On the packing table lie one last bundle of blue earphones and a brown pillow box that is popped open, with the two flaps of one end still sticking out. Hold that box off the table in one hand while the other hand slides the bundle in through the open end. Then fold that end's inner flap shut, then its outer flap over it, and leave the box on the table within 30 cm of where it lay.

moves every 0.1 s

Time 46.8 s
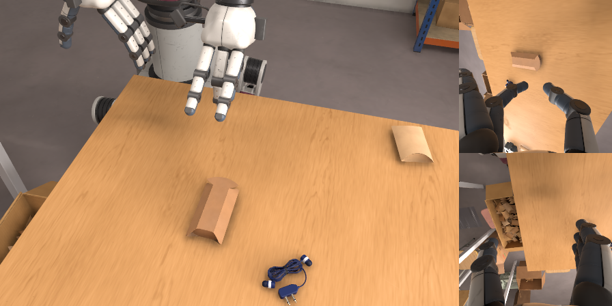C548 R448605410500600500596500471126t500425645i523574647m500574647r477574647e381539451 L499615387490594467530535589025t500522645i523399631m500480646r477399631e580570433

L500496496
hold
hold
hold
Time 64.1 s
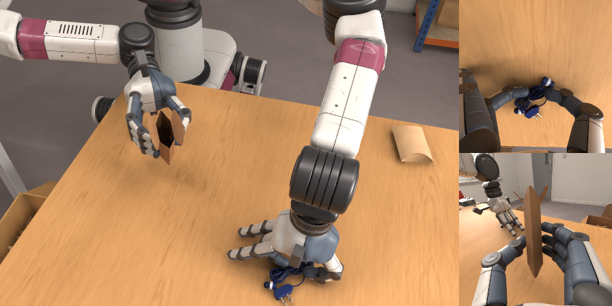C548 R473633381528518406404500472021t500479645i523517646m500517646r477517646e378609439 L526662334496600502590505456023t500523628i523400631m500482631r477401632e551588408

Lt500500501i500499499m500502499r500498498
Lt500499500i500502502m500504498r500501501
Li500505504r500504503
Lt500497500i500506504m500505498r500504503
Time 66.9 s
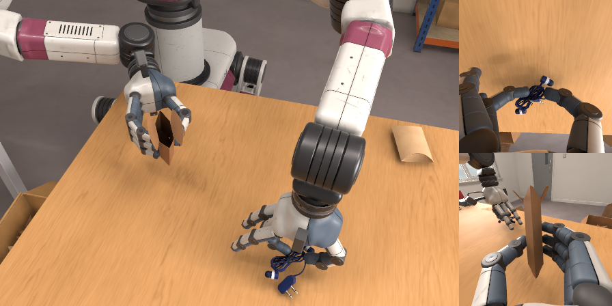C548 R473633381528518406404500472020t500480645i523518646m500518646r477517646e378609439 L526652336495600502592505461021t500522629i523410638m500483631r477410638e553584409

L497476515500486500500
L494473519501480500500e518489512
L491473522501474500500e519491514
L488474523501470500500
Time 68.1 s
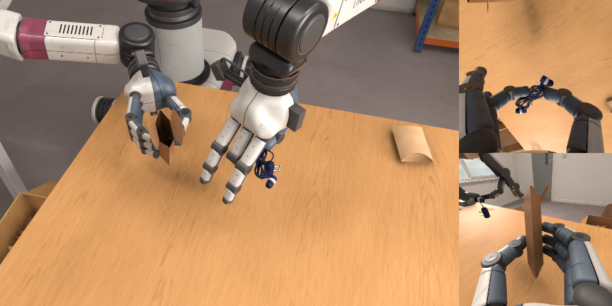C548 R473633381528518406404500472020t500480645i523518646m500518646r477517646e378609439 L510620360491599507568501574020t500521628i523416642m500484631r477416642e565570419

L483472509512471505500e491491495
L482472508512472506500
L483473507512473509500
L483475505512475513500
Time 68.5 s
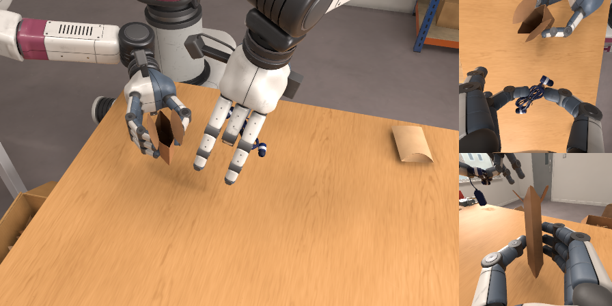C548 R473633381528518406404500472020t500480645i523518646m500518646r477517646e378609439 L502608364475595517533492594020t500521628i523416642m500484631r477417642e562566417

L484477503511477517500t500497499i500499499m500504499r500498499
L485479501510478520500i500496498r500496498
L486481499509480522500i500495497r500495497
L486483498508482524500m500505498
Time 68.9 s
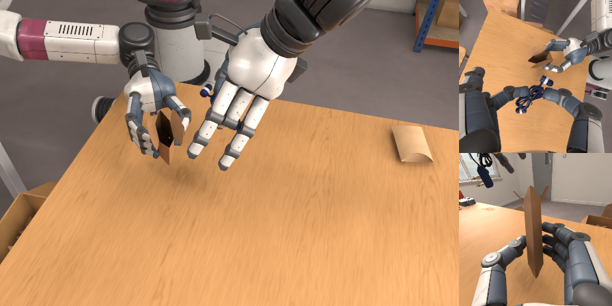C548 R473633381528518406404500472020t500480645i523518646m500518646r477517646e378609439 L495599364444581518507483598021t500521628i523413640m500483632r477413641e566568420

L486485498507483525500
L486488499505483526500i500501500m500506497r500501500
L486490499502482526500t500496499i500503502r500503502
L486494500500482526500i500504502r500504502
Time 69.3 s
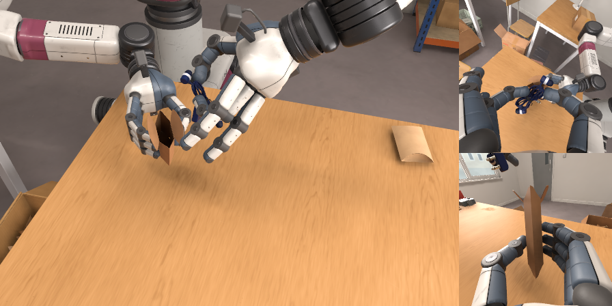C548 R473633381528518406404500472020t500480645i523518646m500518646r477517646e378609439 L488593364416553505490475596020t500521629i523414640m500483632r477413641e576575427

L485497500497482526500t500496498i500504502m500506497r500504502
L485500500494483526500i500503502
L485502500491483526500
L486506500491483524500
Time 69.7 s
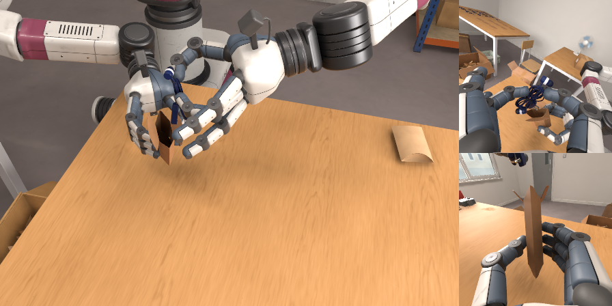C548 R473633381528518406404500472020t500480645i523518646m500518646r477517646e378609439 L481592363404518479475476594020t500521628i523417642m500483631r477417642e585584437

L489512501493486519500
L493516500495490513500
L497514500
L499510500499498502500t500497499
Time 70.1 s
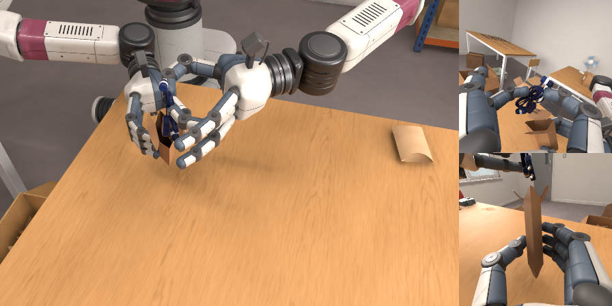C548 R473633381528518406404500472020t500480645i523518646m500518646r477517646e378609439 L479597363406502467468477592020t500521628i523417643m500483631r477417642e587589441

Lt500498499i500498499m500504498r500498499
Li500496497r500496498
Li500494497r500494497
Li500495497
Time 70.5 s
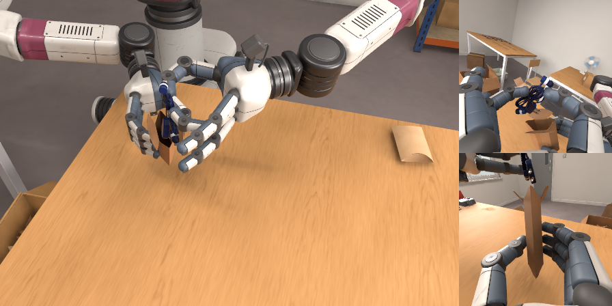C548 R473633381528518406404500472020t500480645i523518646m500518646r477517646e378609439 L479598363406501467467477592020t500521628i523412640m500483631r477413640e587590441

Ri500496500r500496499 L499501501
L498504504i500498499r500498499
L498507506
L498509508501500500500
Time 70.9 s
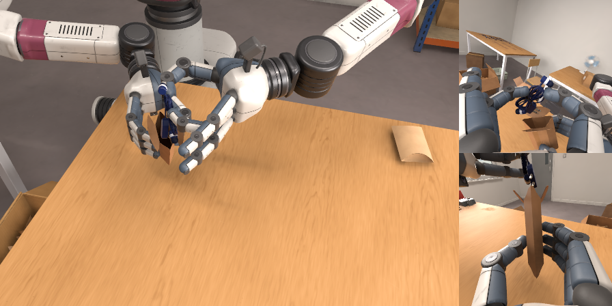C548 R473633381528518406404500472020t500480645i523518647m500518646r477517647e378609439 L478600365406501467467477592020t500521628i523409639m500483631r477410639e587590441

L498509508
L497509507i500499499r500499499
L497508505
L497507504502500500500
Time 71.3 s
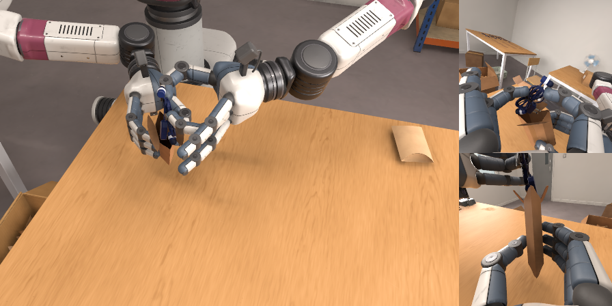C548 R473633381528518406404500472020t500480645i523518647m500518646r477517647e378609439 L477604367406502467467476591020t500521628i523409638m500483631r477409638e588591442

L496505504504500501500
L495503504506500502500
L495503503508500503500
L496506502508500503500
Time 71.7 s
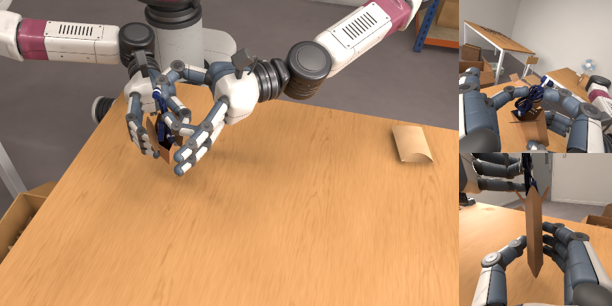C548 R473633381528518406404500472020t500480645i523519647m500518646r477517646e378609439 L475605369406502467468466589020t500521628i523408638m500483631r477409638e588591442

L497508501509500503500
Ri500494498m500497500r500497499 L498510501510500503500
L499509501511500503500
L499510501512500504500
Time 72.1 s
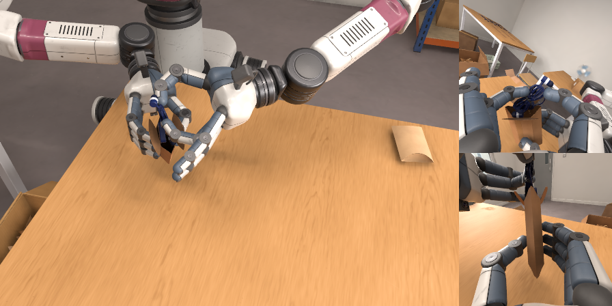C548 R473633381528519406404500472020t500480645i523518647m500518647r477517646e378610439 L475609369406503467470452583021t500522629i523408638m500483631r477409638e587592441

L499510501512500504500
L500509500510500503500i500501501m500505498r500501501
L500505500507500502500i500503501r500502501
Lt500496499i500504502m500506498r500503502
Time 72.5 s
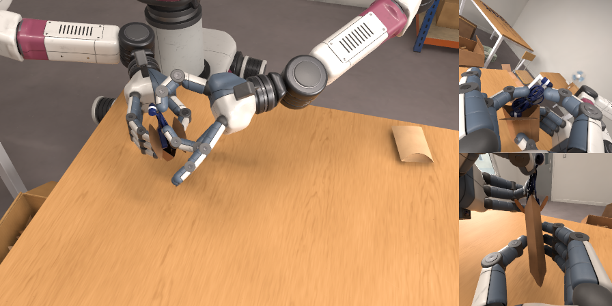C548 R473633381528518406404500472020t500480645i523518647m500518647r477518646e378609439 L474612369405503468472441576021t500522629i523410639m500483631r477410639e587592440

L500501501t500496498i500504502r500505503
Li500504503r500505503
Li500505503r500505503
hold
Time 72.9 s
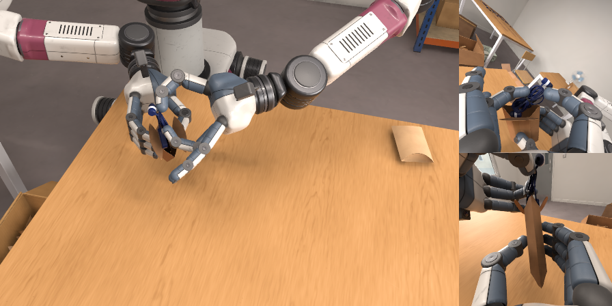C548 R473633381528518406404500472020t500480645i523518647m500518647r477518647e378609439 L474612369405504468472441576020t500522629i523415642m500484631r477415642e587592441

hold
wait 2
Li500501501r500501501
Lt500500503i500499499m500501503r500499499
Rt500507498m500496498 Lt500513513i500492496m500484514r500493496
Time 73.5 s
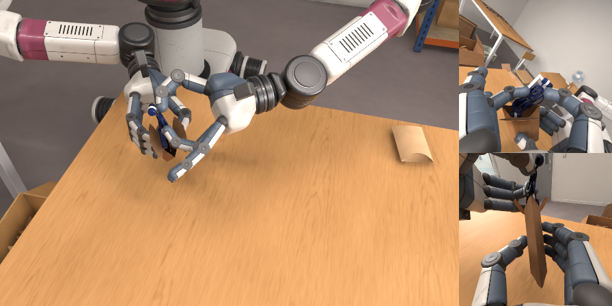C548 R473633381528518406404500472020t500480645i523518647m500518647r477518647e378609439 L475612369405504468472441576021t500522629i523417643m500484632r477417643e587592441

Lt500534518i500487491m500460517r500487491
Lt500547514i500485490m500451512r500484489
Lt500542506i500489491m500457503r500486490
Lt500524500i500491493m500476498r500492494
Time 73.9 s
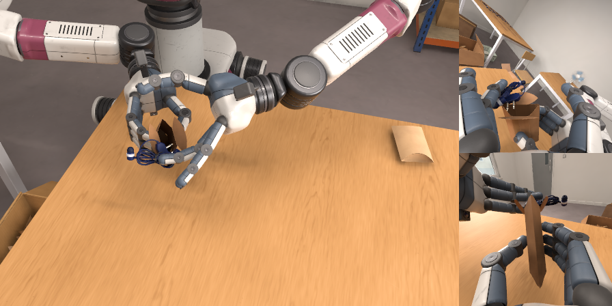C548 R473633381528518406404500472020t500480645i523518647m500518647r477518647e378609439 L474612370405504468472441576107t500562648i523402633m500437649r477401632e587592441

Lt500511498m500489498r500496497
Lt500506498
Lm500498499
hold
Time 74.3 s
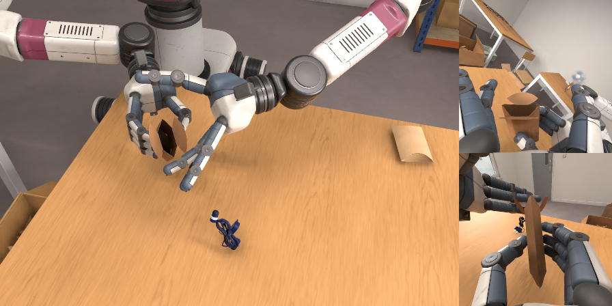C548 R473633381528518406404500472020t500480645i523518647m500518647r477518647e378609439 L474612370405503468472441576126t500574646i523397629m500427647r477397629e587592441

hold
hold
hold
hold
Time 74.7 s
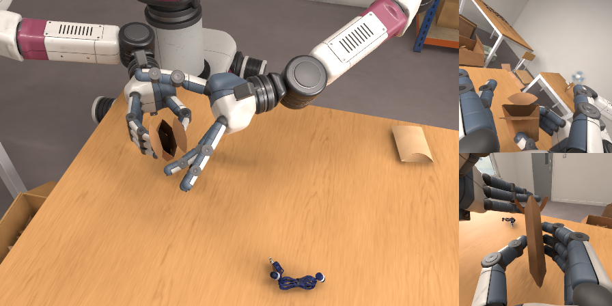C548 R473633381528518406404500472020t500480645i523518647m500518647r477518647e378609439 L475612369405503468472441576126t500576645i523397629m500426646r477397629e587592441

hold
hold
hold
hold
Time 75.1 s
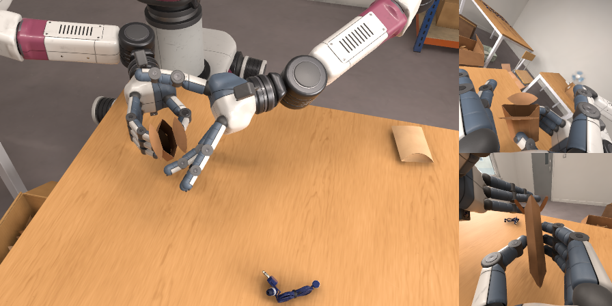C548 R473633381528518406404500472020t500480645i523518647m500518647r477518647e378609439 L474612369405503468472441576126t500576645i523397629m500426646r477397629e587592441

hold
hold
hold
hold
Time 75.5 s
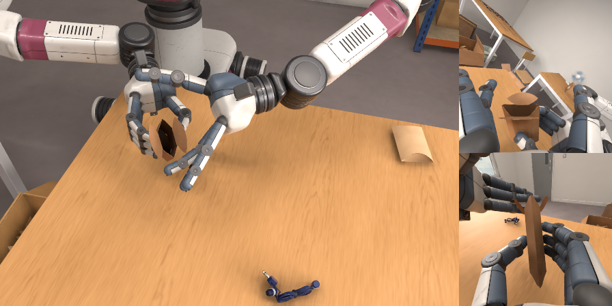C548 R473633381528518406404500472020t500480645i523518647m500518647r477518647e378609439 L474612369405503468472441576126t500576645i523397629m500426646r477397629e587592441

hold
hold
L506498501499503497500t500495500m500505500
L512496502497507494500t500488500m500512500
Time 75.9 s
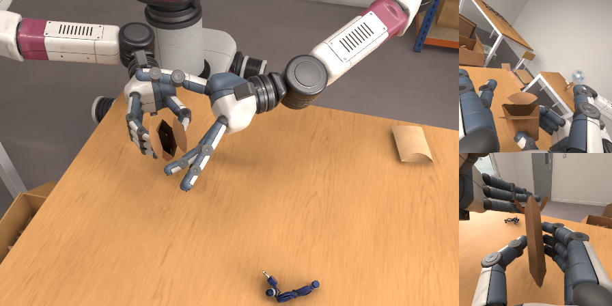C548 R473633381528518406404500472020t500480645i523518647m500518647r477518647e378609439 L475612370405505469472442576126t500575645i523397629m500427647r477397629e587591441

L518495503495510490500t500488500m500512500
L522495503494512488500t500490500m500511500
L523496502494513487500t500492500m500511500
L521498500493513486500t500494500m500511500
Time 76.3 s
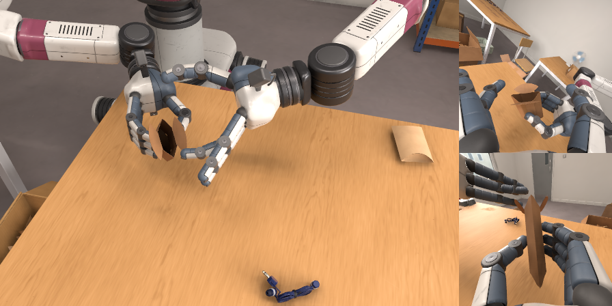C548 R473633381528518406404500472020t500480645i523518647m500518647r477518647e378609439 L484610371403518484477453585103t500562646i523397629m500442647r477397629e588588443

L518501497493513486500t500494499m500511500
L516502494494513486500t500493499m500511500e493498488
L513504491494512486500t500493499m500512500
L511506489493512487500t500492500m500512500
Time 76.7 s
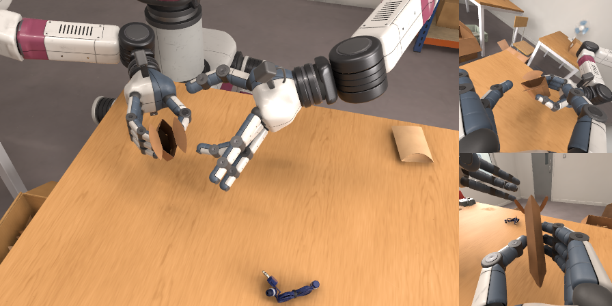C548 R473633381528518406404500472020t500480645i523518647m500518647r477518647e378609439 L491611369407536499485465593082t500555645i523397629m500455647r477397629e585587438

L510507487493513487500t500491500m500512500
L509509485493513487500t500491500m500512500
L508509484493513486500t500491500m500512500
L507510485494513486500t500491500m500512500
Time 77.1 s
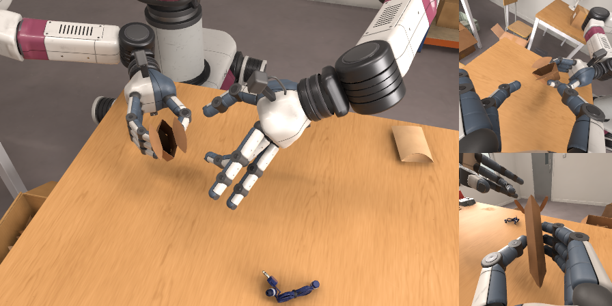C548 R473633381528518406404500472020t500480645i523518647m500518647r477518647e378609439 L495615363416554511498477597060t500546645i523397629m500469647r477397629e578584429

L507510485494512486500t500491500m500511500
L507510484493512487500t500489500m500506500
L507510484493513487500t500488500m500504500
L506510484493513486500t500488500
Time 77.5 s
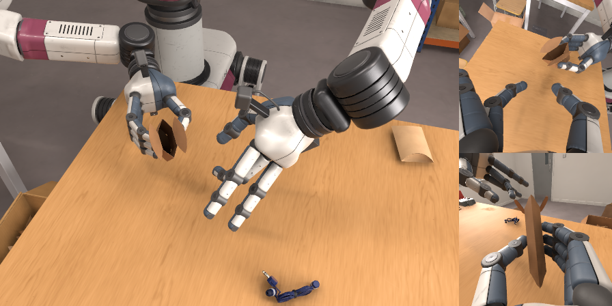C548 R473633381528518406404500472020t500480645i523518647m500518647r477518647e378609439 L499620357431570519513486598040t500536645i523397629m500478647r477397629e568581419

L506510485493512486500t500488500
L507510485493512486500t500498499m500504499
L507511485493512486500t500496498i500502502m500508497r500502502
L506510485493513487500t500498500i500501500m500500499r500500499
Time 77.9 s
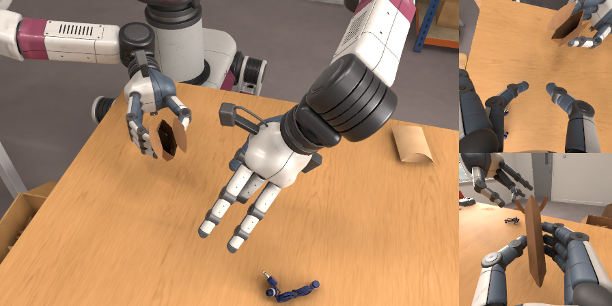C548 R473633381528518406404500472020t500480645i523518647m500518647r477518647e378609439 L502625350450584522529492596028t500528645i523397629m500482646r477398630e558577412

L507511485493513487500t500495499i500501501m500503499r500501500
L507511485493513486500t500493499i500503502m500506498r500502502
L507511485493512486500t500492498i500505504m500510497r500505504
L506510485493512486500t500501500i500497498m500496501r500496496
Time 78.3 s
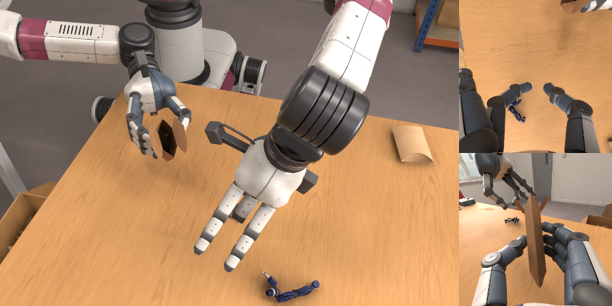C548 R473633381528518406404500472020t500480645i523518647m500518647r477518647e378609439 L505629344471593521545494589016t500522644i523402633m500488644r477402634e548575407

L507511485493513486500t500501501m500491503
L507511485493513486500m500490503
L507511485493512487500t500500501
L507511485493512487500e486502495
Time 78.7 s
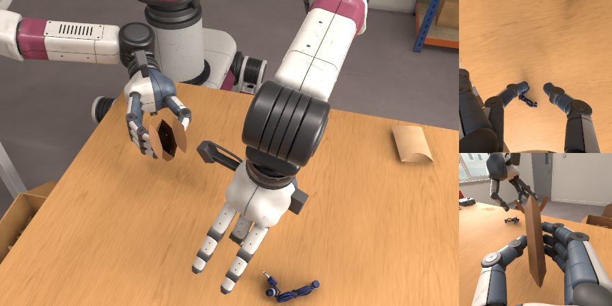C548 R473633381528518406404500472020t500480645i523518647m500518647r477518647e378609439 L509634337493599514559493580025t500523644i523398629m500480646r477398629e539574404

L506511486493513486500e487503495
L506512486493513486500
L507511486493513487500
L507511486493512487500
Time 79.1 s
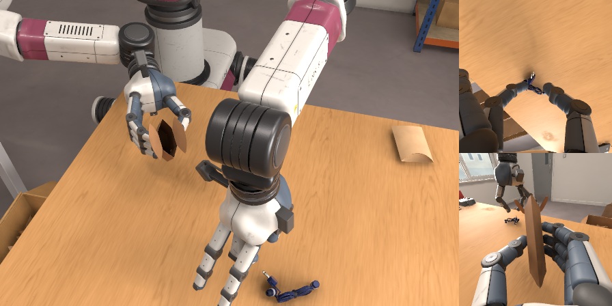C548 R473633381528518406404500472020t500480645i523518647m500518647r477518647e378609439 L512639331514599503572488569025t500522645i523398629m500480646r477398629e534575402

L506510488494510489500
L504508491495508491500
L502504495497505495500
hold
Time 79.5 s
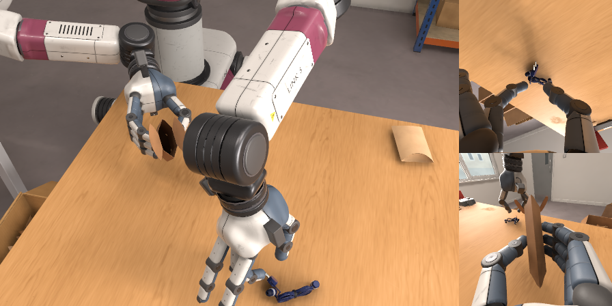C548 R473633381528518406404500472020t500480645i523518647m500518647r477518647e378609439 L514642327526596494578483561025t500522645i523398629m500480646r477398629e532576402

hold
hold
L500505500
L500510500
L500514500
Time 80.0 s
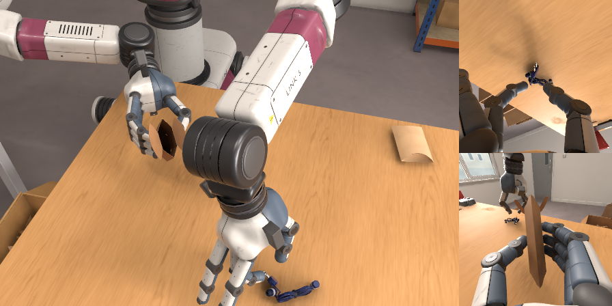C548 R473633381528518406404500472020t500480645i523518647m500518647r477518647e378609439 L514644327526596494578483561025t500522645i523398629m500480646r477398629e532576401

L500515500
L501515500
L502514500
L502512500
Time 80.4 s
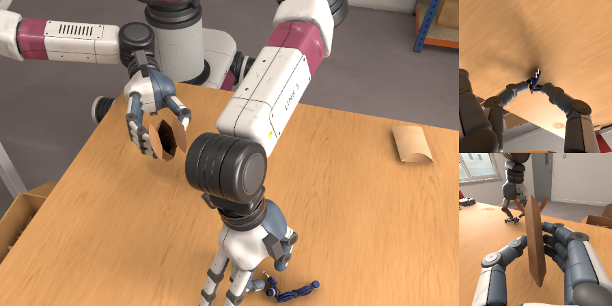C548 R473633381528518406404500472020t500480645i523518647m500518647r477518647e378609439 L514650326526596494578483561025t500522645i523398629m500480646r477398629e531579401

L502510500
L502508499
L502506499
L501503500
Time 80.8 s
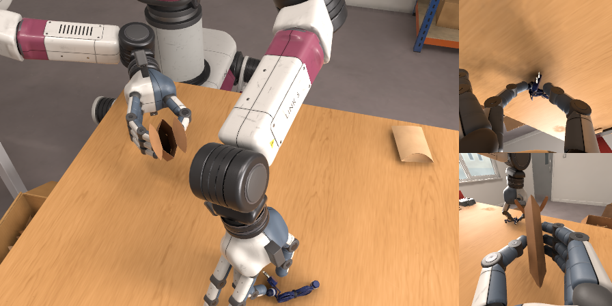C548 R473633381528518406404500472020t500480645i523518647m500518647r477518647e378609439 L515654326526596494578483561025t500522645i523398629m500480646r477398629e531581401

hold
hold
hold
hold
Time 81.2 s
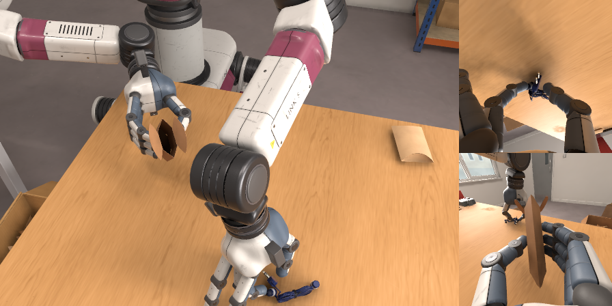C548 R473633381528518406404500472020t500480645i523518647m500518647r477518647e378609439 L515654326526596494578483561025t500522645i523398629m500480646r477398629e531581401

hold
hold
hold
hold
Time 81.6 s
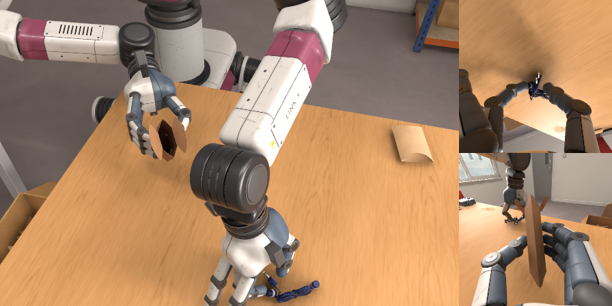C548 R473633381528518406404500472020t500480645i523518647m500518647r477518647e378609439 L515654326526596494578483561025t500522645i523398629m500480646r477398629e531581401

hold
hold
hold
Lt500496500m500504500
hold
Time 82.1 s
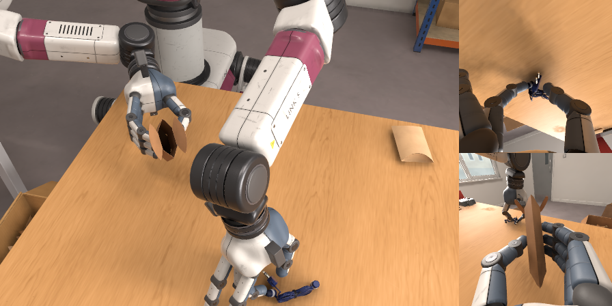C548 R473633381528518406404500472020t500480645i523518647m500518647r477518647e378609439 L515654326526596494578483561024t500522645i523398629m500480646r477398629e531581401

Lt500496500m500505500
Lt500496500m500505500
Lt500496500m500505500
Lt500496500m500505500
